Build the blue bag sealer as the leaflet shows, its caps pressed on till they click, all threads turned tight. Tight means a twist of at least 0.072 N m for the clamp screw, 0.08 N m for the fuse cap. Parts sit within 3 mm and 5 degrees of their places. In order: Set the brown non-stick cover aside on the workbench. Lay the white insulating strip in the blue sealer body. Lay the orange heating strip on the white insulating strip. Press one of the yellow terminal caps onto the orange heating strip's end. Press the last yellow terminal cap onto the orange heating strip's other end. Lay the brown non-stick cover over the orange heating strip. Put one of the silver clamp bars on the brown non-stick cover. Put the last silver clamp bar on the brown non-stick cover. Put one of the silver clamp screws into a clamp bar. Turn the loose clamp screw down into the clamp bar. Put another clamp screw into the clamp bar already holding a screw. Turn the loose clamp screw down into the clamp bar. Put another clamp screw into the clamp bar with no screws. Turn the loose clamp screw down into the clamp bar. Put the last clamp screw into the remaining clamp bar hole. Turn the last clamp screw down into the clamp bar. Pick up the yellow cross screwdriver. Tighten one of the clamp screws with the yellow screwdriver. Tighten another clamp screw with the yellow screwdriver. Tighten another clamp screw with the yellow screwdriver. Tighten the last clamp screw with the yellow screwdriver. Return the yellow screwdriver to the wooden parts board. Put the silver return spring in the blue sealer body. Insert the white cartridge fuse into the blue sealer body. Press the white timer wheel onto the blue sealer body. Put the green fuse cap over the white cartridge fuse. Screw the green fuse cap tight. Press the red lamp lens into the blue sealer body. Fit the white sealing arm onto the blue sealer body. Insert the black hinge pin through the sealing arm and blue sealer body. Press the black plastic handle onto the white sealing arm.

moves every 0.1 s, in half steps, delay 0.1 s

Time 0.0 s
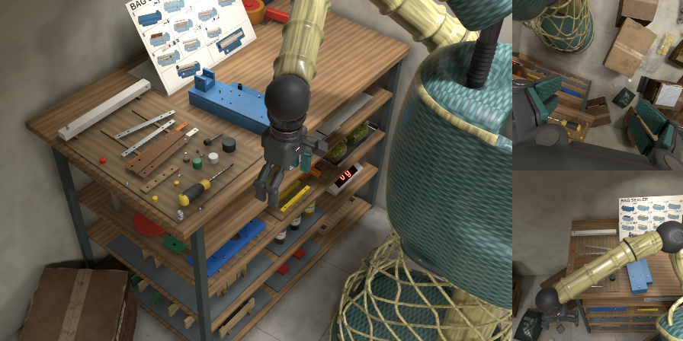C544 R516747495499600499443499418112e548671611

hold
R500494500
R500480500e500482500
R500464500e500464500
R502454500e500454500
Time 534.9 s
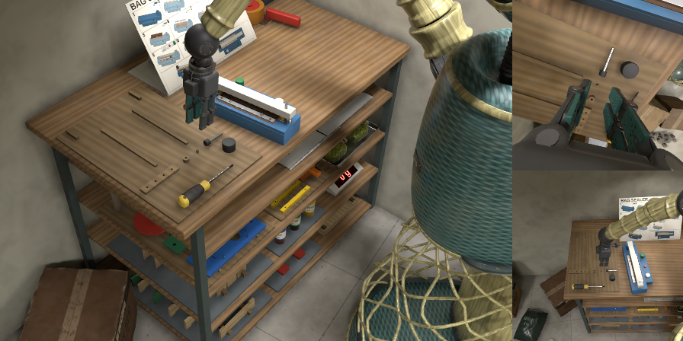C544 R463790595492599491578501438033e545646630

R499540498
R500516500
R502504500500500500500
hold
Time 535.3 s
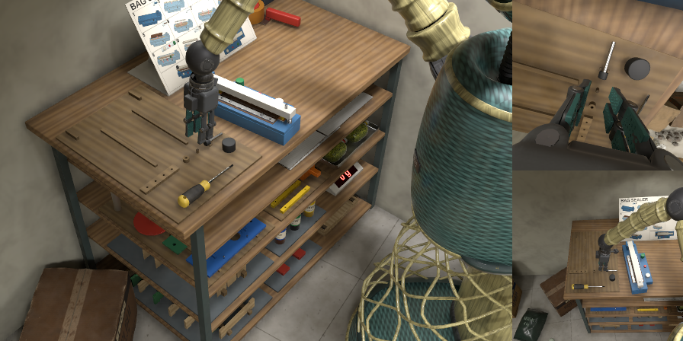C544 R462797594491599491577501436033e542649628

hold
R502508500500500500493
R504518501500498500500
R505532503
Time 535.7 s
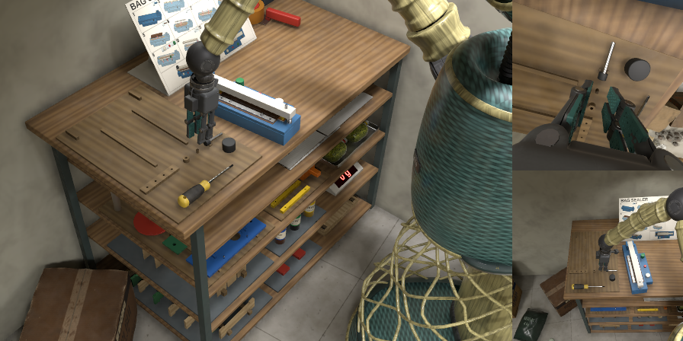C544 R463798595492599491577501436026e541649628

R507540506500498498500
R505538503
R501530502
R502516500
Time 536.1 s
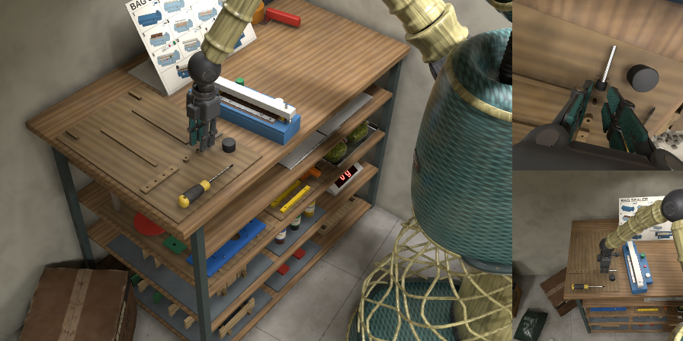C544 R464807596493599491578500437026e537654628

hold
hold
R500498500500500500481
hold
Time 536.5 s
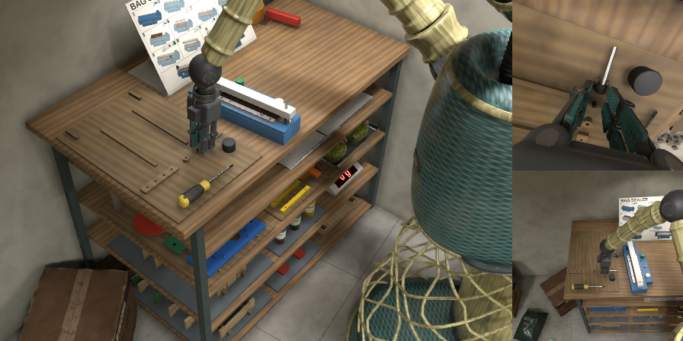C544 R464807596493599491578500437026e536654628

hold
hold
hold
hold
R500492500
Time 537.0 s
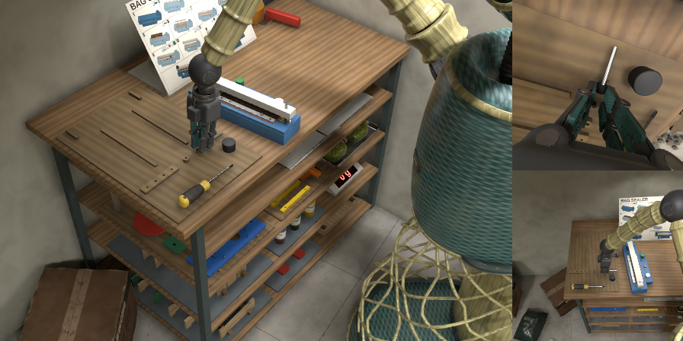C544 R464807596493599491578500437016e536654628

R500480500
R501460502502504500500
R503440511502512500500
R504424524500528500500
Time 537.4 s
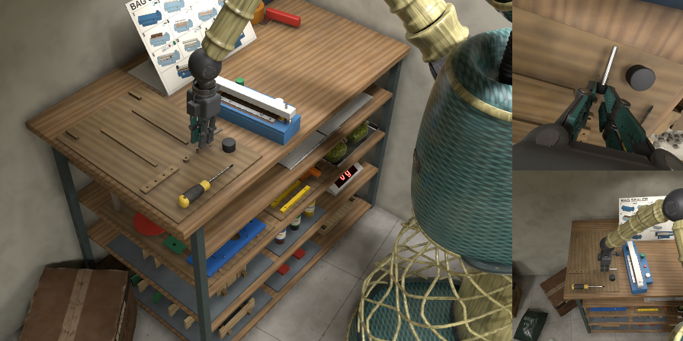C544 R464802596492599492576501435016e539651628

R507418539500546498500
R510426556503562497500
R512438565503572497500
R515458572503578497500
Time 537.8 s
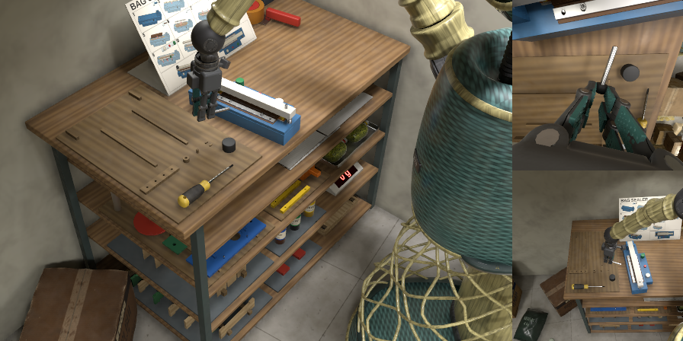C544 R465785606490599496547501412016e550640625

R514476574503580497500
R514492574501580496500
R512498573501580496500
R514500574501580496500
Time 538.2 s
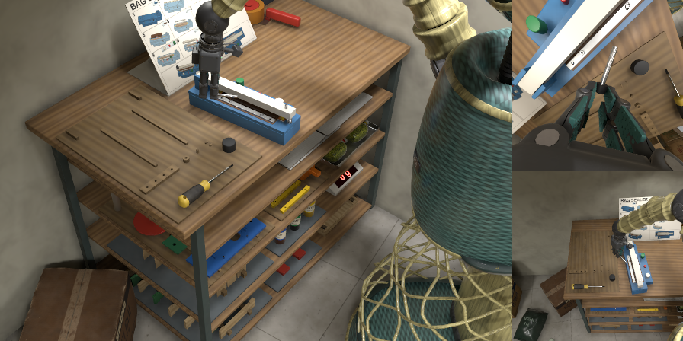C544 R469781624492600502482501402016e554634614

R514498574500580498500
R515498572500580498500e486506474
R514498574499580498500e481510477
R514500574499580498500e477514478
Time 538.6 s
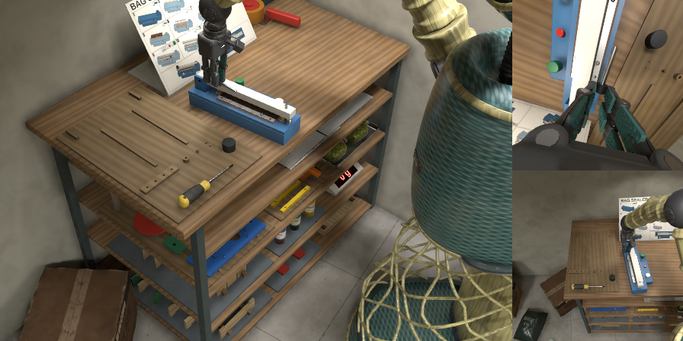C544 R471781638496600505435501424016e552635609

R515500572499578498500
R515498572499578498500
R515498572498580500500
R515500572498580500500
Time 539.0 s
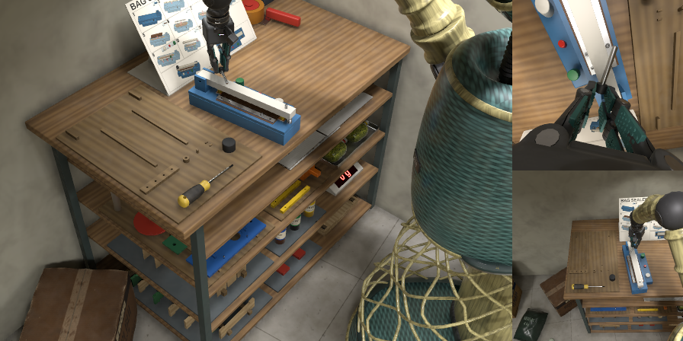C544 R474781654500600504403501474016e547638606

R515500572498578500500
R513500569498576501500
R512500565498570501500
R510510552500556502500
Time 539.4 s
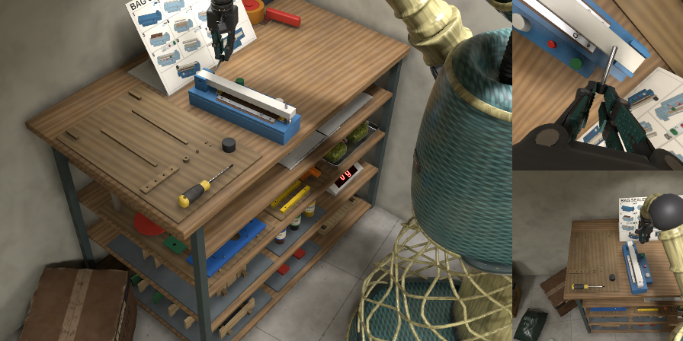C544 R477781671501600501407500537016e540644606

R508524535500540500500
R503536519500522500500
R502540507500508500500
R502528500
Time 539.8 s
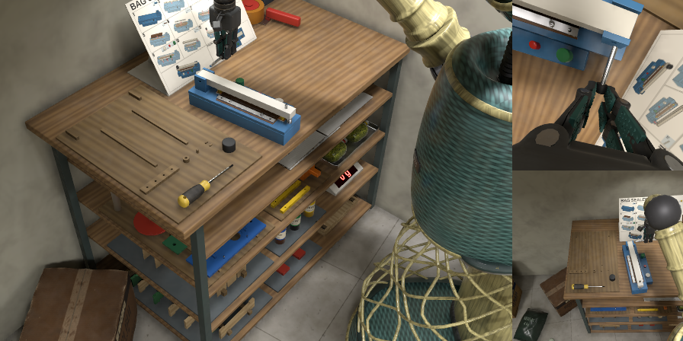C544 R478788676501600501416501555016e536649608

R502512499
R500502498
R500502498
hold
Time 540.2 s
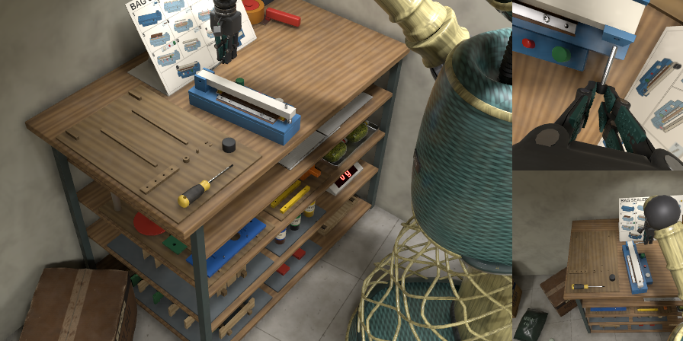C544 R478789676501600501416500554016e535650609

R500500500
hold
hold
R499500498
R497500495500500502500
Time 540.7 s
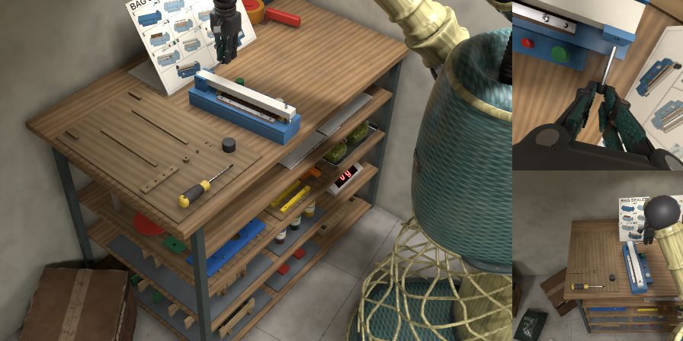C544 R478790676501600501416500554016e535650609

R496502493500498502500
R496502491
hold
R498500493
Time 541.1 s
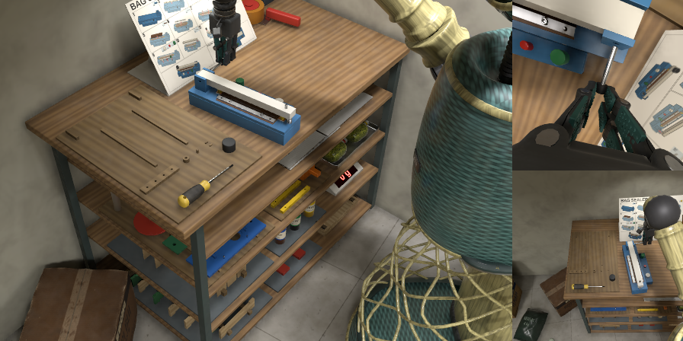C544 R477790675500600501416500554016e535650609

R496498491
R494498490
R492498490
R494500490
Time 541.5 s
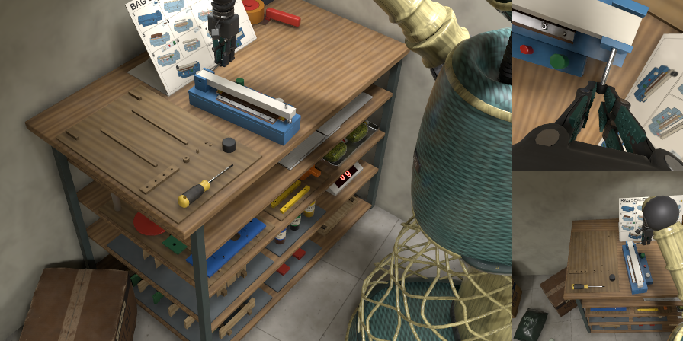C544 R476790673500600501416500554016e535650608

R496500493
hold
R499498498
hold
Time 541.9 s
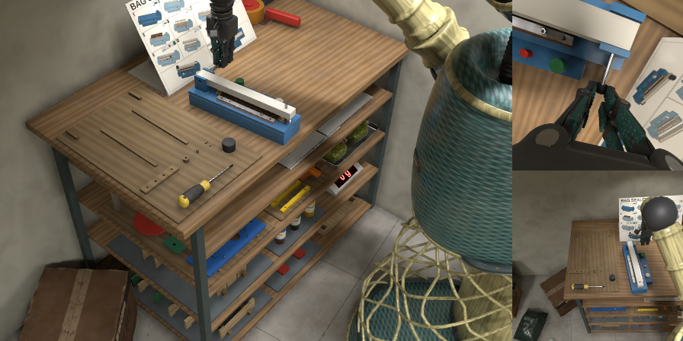C544 R475790672500600501416500554016e534650607

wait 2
R499500496
R498500493
R495498488
R489498485
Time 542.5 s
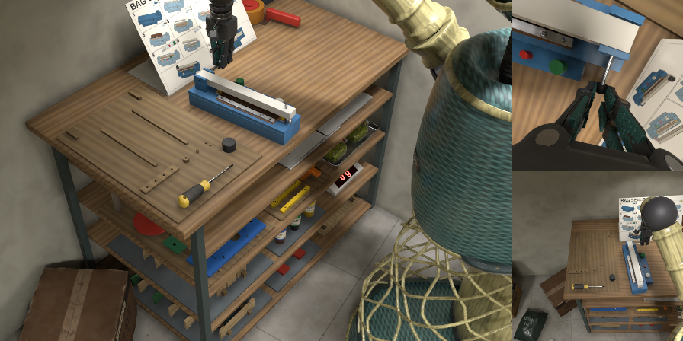C544 R475791671500600501416500554016e534650606

R486498480
R485500478
R486500476
R487498478
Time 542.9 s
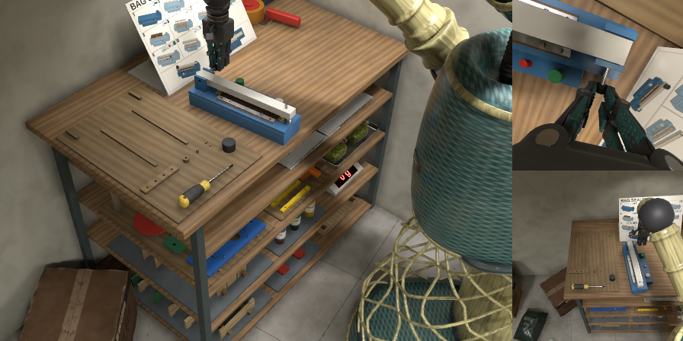C544 R472791668500600501416500554016e533651603

R490498483
R493500488
R494500490
R496498493
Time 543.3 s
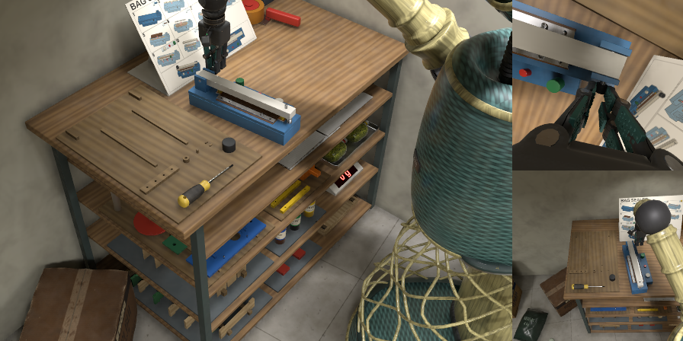C544 R470791664500600501416500554016e532651600

R498498493
R497498495
hold
hold
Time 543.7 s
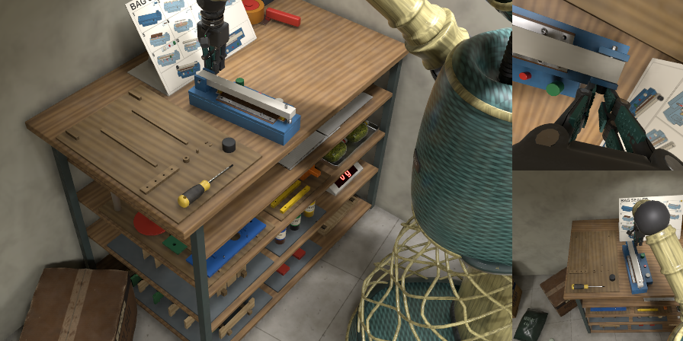C544 R469790663500600501416500554016e532651599

hold
R500500498500500500511
hold
hold
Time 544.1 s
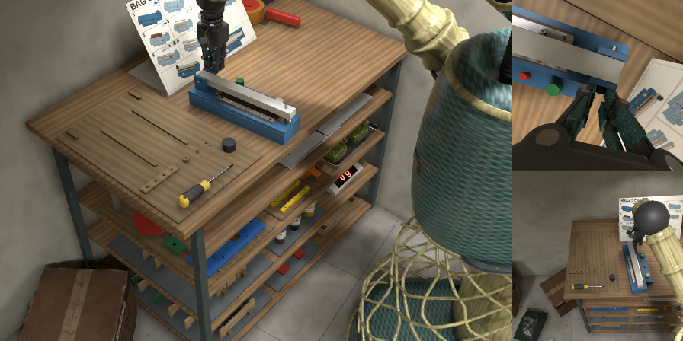C544 R469790663500600501416500554020e532651599

hold
hold
hold
R500478498500500500531
R501460496500498500500
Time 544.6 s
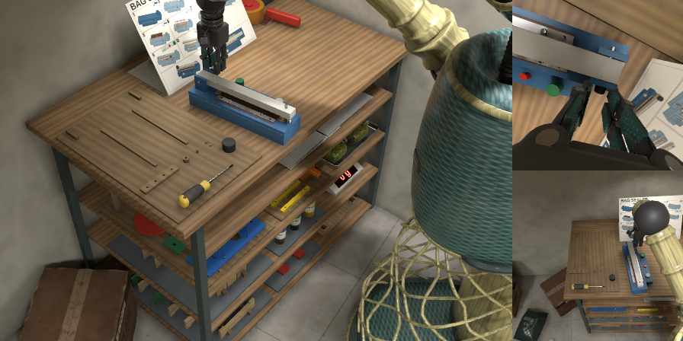C544 R469791662500600501416500554027e532652599

R504456483500494500500
R509468465500488500500
R511484439500480500500
R515494417500474500500
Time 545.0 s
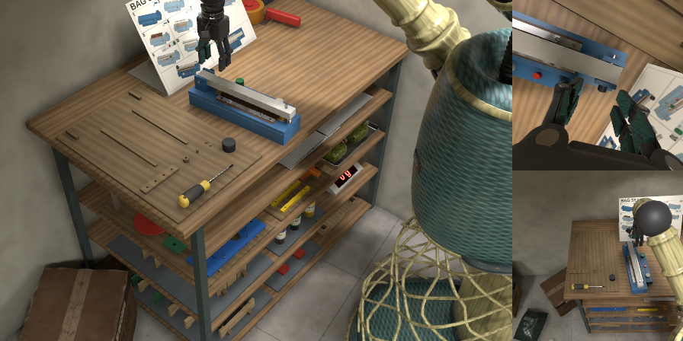C544 R470783659500600501413500550058e537647596

R521498400500470500500
R524498390500466500500
R524498389500464500500
R522500390499464498500
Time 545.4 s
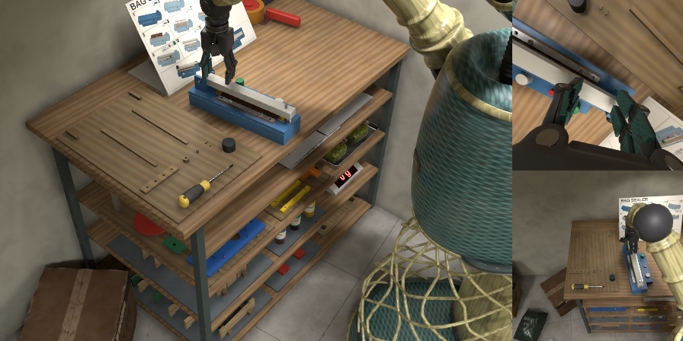C544 R475782639500600501404500529058e544640586

R522500390499464498500
R521504394498466500500
R518516412498472500500
R515532432498478500500
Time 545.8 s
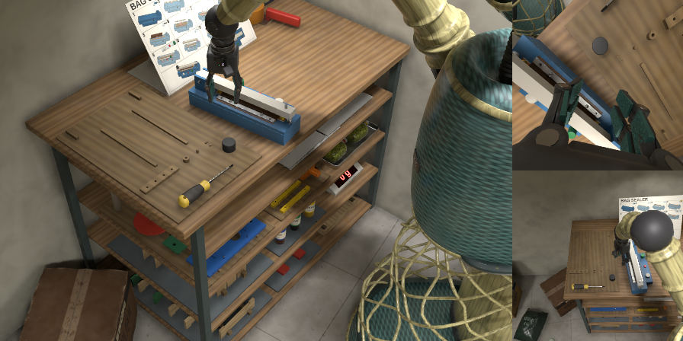C544 R480783615500600501400500503058e551636576

R507554456498486500500
R503564478500492500500
R502554492
R500534498
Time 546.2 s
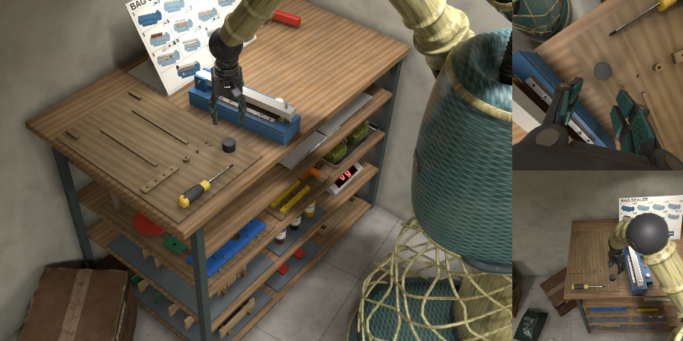C544 R482795605501600501400501491058e546640575

R502514500
hold
hold
R499504496500500500488
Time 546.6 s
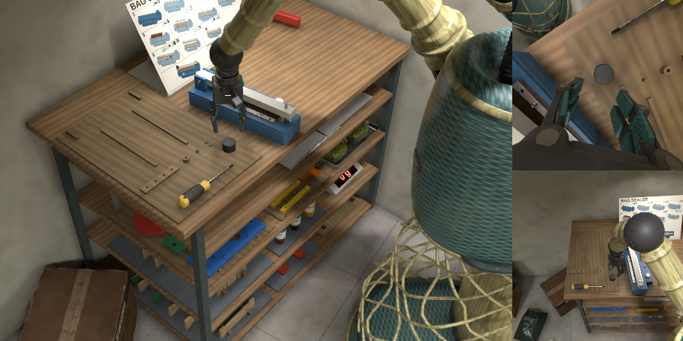C544 R482798605500600501400500491058e545641575

R501510490
R501520480
R501526471
R502530468498500500500
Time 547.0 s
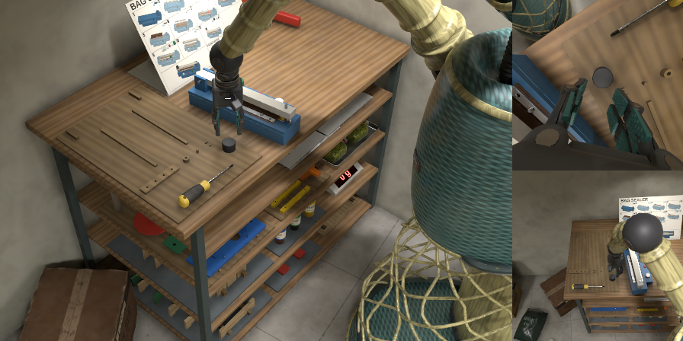C544 R482800603500600501400500491046e544642575

R501530471
R501528482
R501524488
R501514494
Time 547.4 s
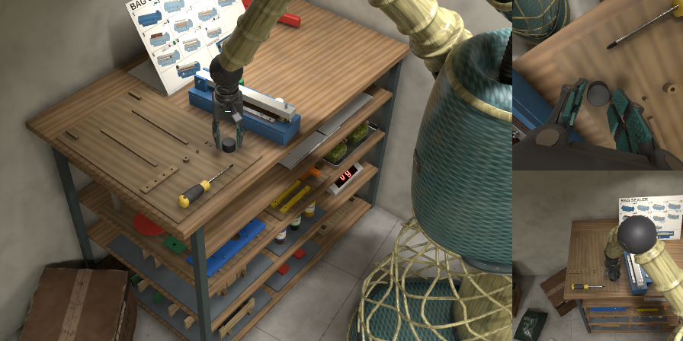C544 R482806597501600500400501491046e540645573

hold
R500498500
R500498500500500500481
hold
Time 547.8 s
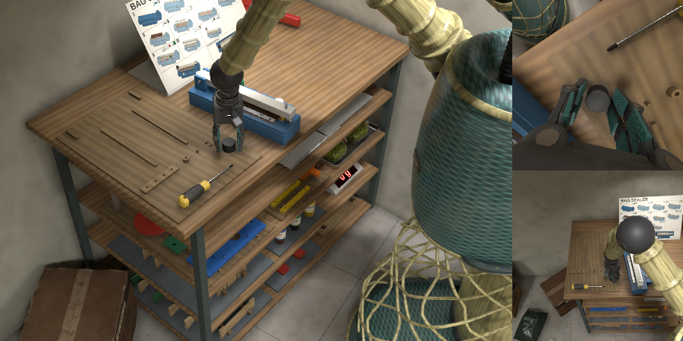C544 R483808596501600500400501491046e539646573

hold
hold
hold
hold
R500490500500500500490
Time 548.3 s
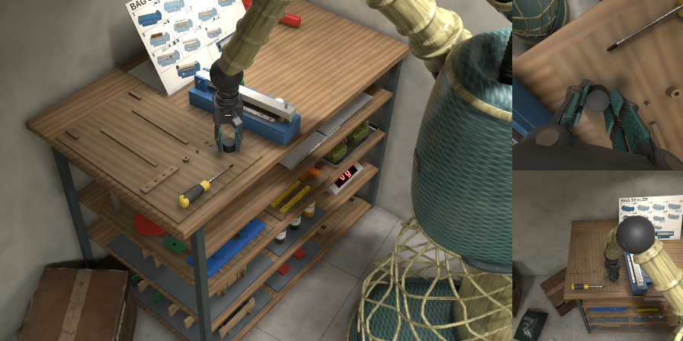C544 R483808596501600500400501491035e539646573

R500478500
R508458502
R519440505
R541422517
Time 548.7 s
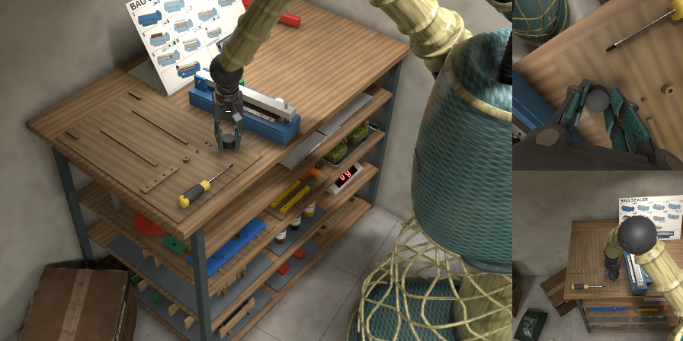C544 R483804597501600500400501491035e542644572

R563412526500498500500
R588414537
R603422543500498498500
R608442544500496498500
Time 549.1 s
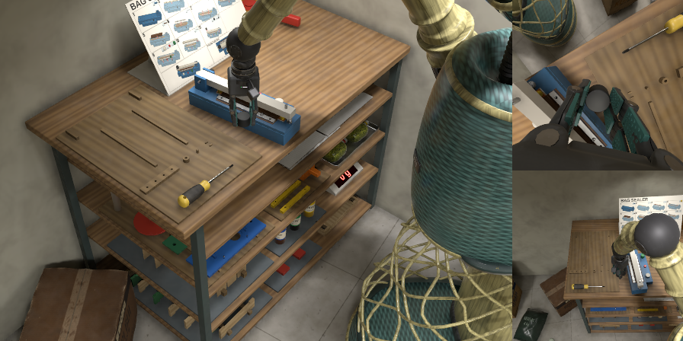C544 R495786602500600500400500490035e560630573

R605460543
R588480537501498496500
R567496529
R541512517
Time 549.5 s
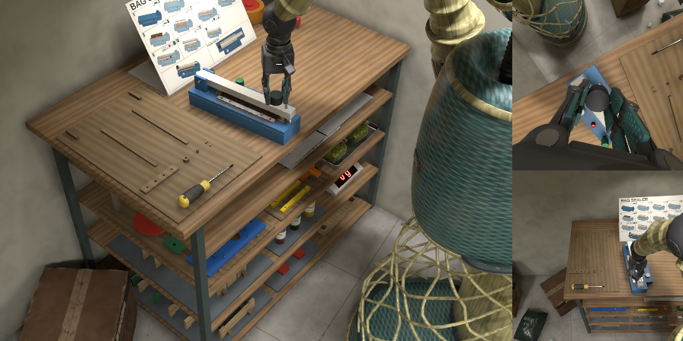C544 R517776612500600500401500488035e578620579

R519520507
R506518501
R502510500
R502504500
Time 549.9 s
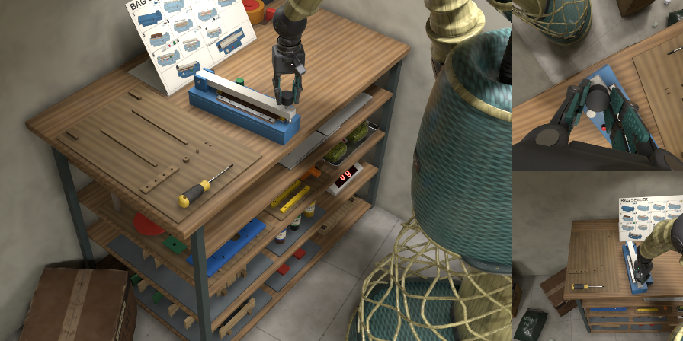C544 R522779614501600501401501488035e578620581

R500502500
hold
hold
hold
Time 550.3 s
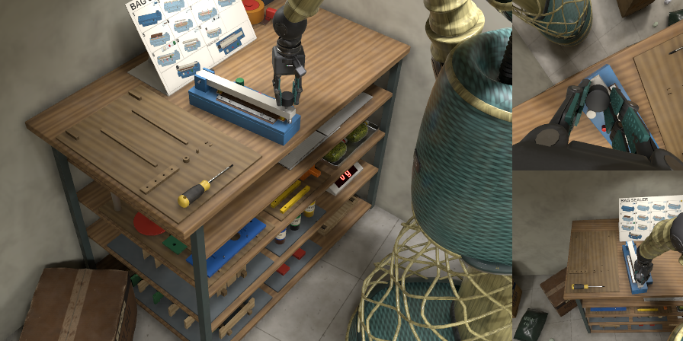C544 R522780614501600501401501488035e577620582

hold
R500502498
R499506496
R499506496500498502500
R500504498
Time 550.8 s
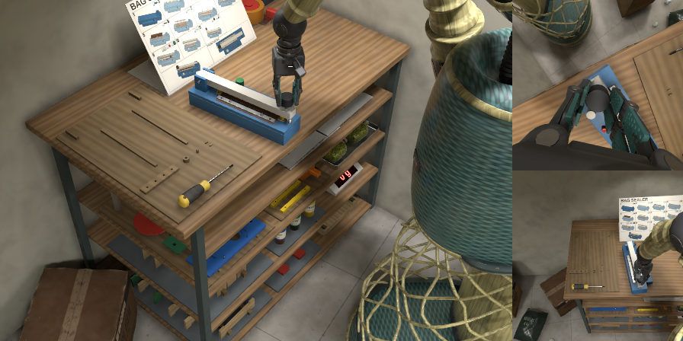C544 R522781614501600501401501488035e576620582

R500504500
R500508500
R500510498
R500510498
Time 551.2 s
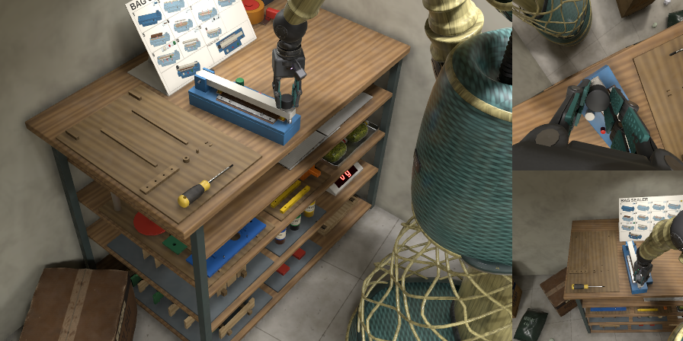C544 R522782614500600500401500487035e575621583

R502510500
R500510500
R500506500
R500504500
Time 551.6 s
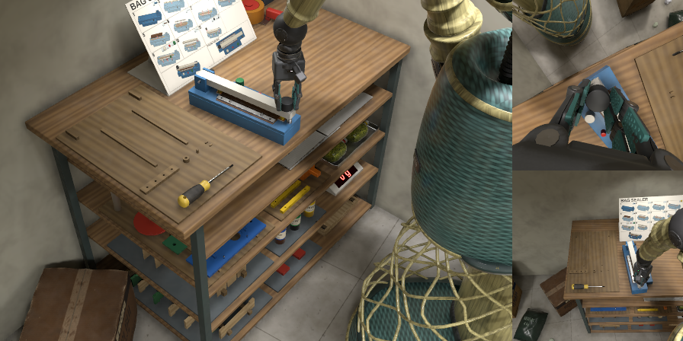C544 R522784614500600500401500487035e573621584

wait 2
R500506500
R500510500
R500516500
R500522498
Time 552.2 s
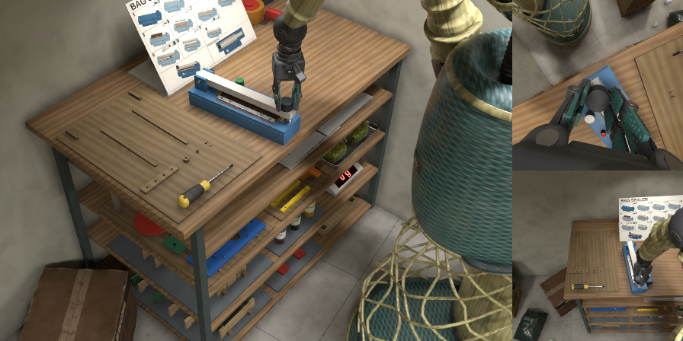C544 R522784614500600500401500487035e573621585

R500528500
R500532500
R500536500
R502536500
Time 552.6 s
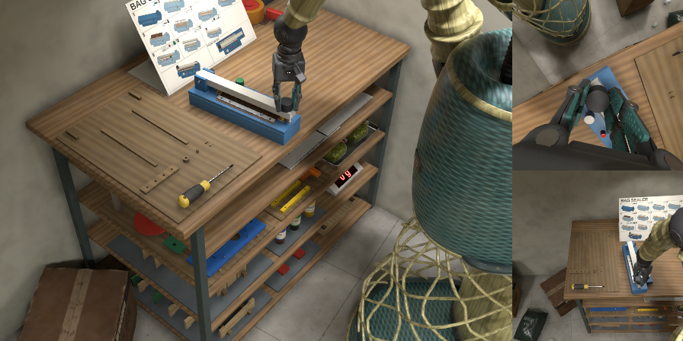C544 R522785614499600500401499487035e572621586

hold
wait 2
R500526502
R500520502
R500508502
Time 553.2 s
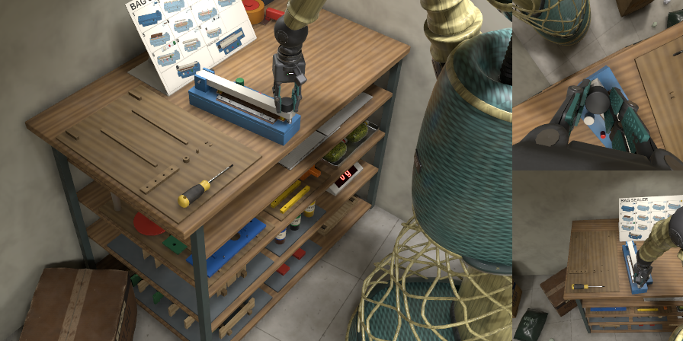C544 R522786613499600500401499487034e572622586

R502498500
R502492500
R500488500
R500490500500502498500
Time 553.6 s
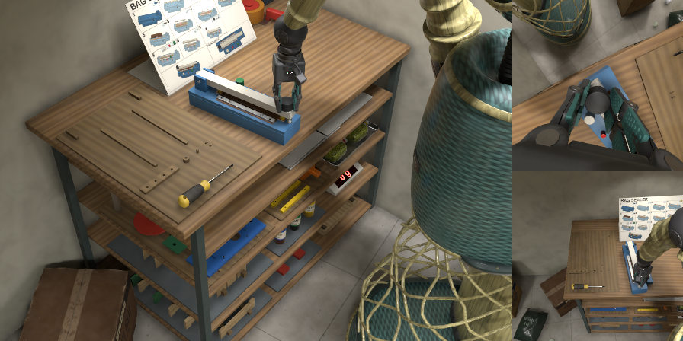C544 R522785614500600500401500487034e573621585

hold
hold
hold
R500502498
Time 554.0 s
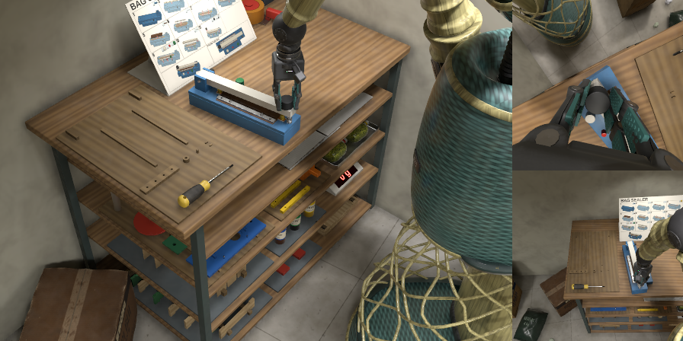C544 R522784614501600500401501488034e573621584

R500506498
R500508500
R500506500
hold
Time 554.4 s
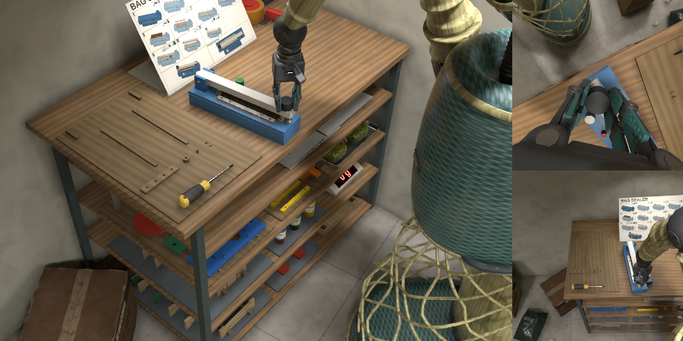C544 R522785614500600501401500488034e573622584

hold
hold
R500500498500500498510
R500502500500500498506
R500500500
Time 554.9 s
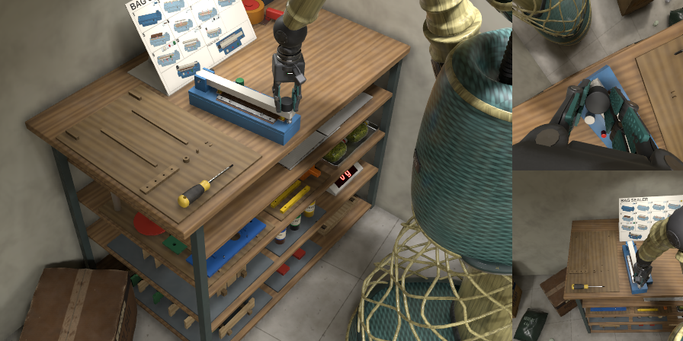C544 R522785614500600501401500488040e572622584

hold
R500496500
R500490498
R500482498
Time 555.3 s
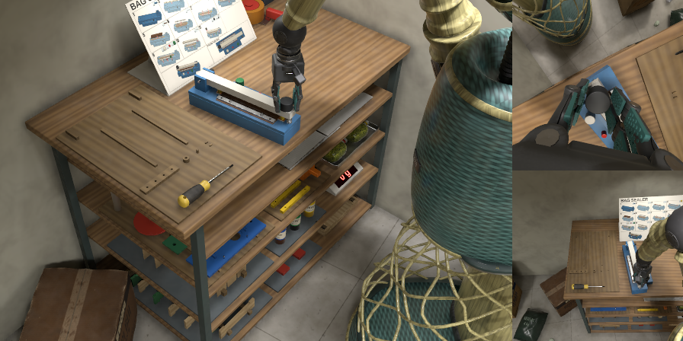C544 R522785614501600501401501488040e572622583

R500472500
R500470500
R500476500
R500486500
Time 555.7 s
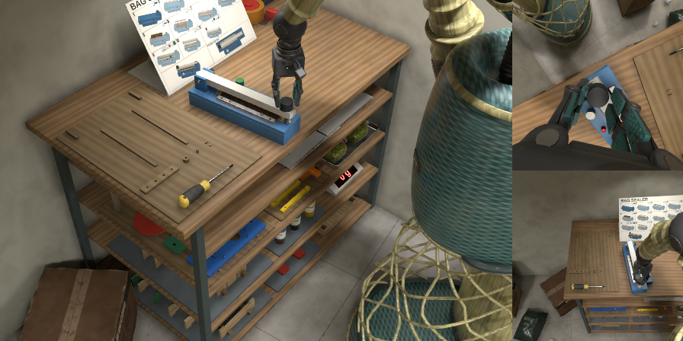C544 R522780614501600501401501488040e577620581

R500494500
hold
hold
R500500498500500500467
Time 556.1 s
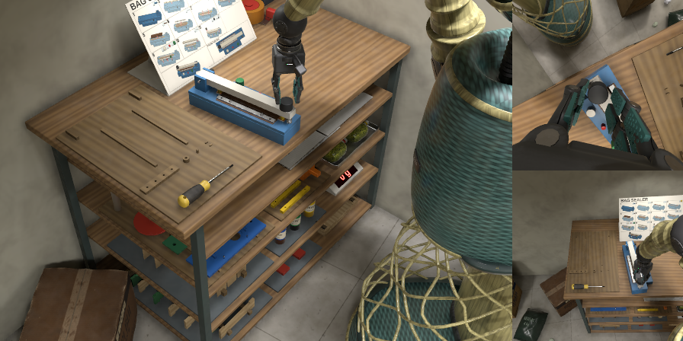C544 R522778614501600501401501488040e579619580

hold
R500500500
hold
hold
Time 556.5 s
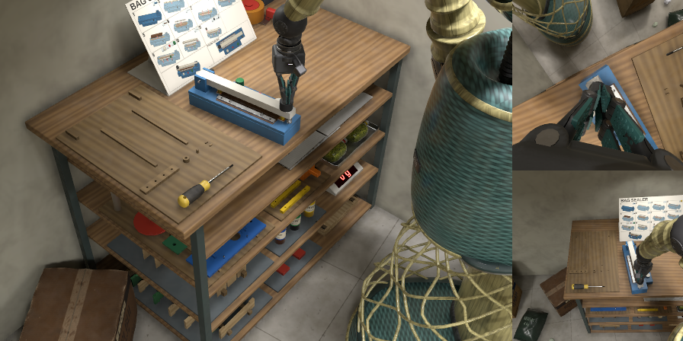C544 R522778614501600501401501488004e579619580

hold
R500502500
R500506500
R500510500
R500510498
R500510498
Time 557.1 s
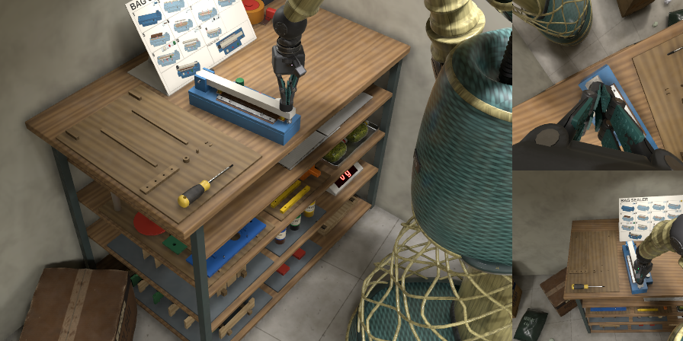C544 R522779614501600501401501488005e577620580

R500512500
R502518500
R502526500
R502532500500500500497
